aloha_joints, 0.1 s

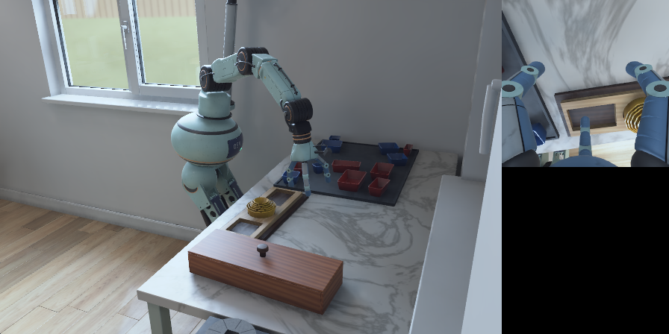R joints 38 61 50 11 55 91, 557 -430 94, 16 -3 -99, -68 -72 -9, 127, tips 0 -72 147, 62 36 147, -62 36 147. Torso joints 282. Base. Camera 994 -1750 700, -41 84 -36, 90 43 -4
[0.667, 1.058, 0.872, 0.189, 0.967, 1.580, 0.89, 0.000, -0.072, 0.147, 0.062, 0.036, 0.147, -0.062, 0.036, 0.147, 0.282, 0.000, 0.000, 0.000]

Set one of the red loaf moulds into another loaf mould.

[0.602, 1.035, 0.916, 0.227, 0.882, 1.413, 0.90, 0.000, -0.072, 0.147, 0.063, 0.036, 0.147, -0.063, 0.036, 0.147, 0.282, 0.000, 0.000, 0.000]
